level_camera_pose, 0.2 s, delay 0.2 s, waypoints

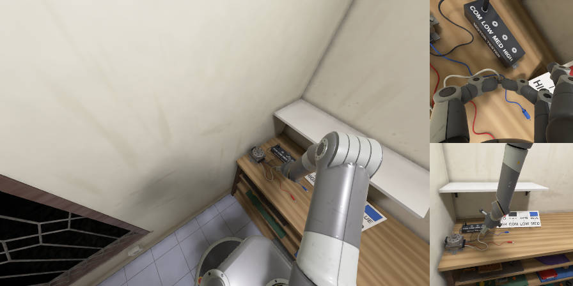R 504 868 473, 38 77 51, 92 -34 -17, 6, tips 0 -19 158, 30 95 176, 0 10 161, -30 95 176. Base. Camera 955, 0 78 62, 100 0 0
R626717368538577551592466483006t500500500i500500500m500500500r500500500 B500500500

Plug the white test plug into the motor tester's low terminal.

R630714395522550584597492479000t500509495m500485490 B501500501
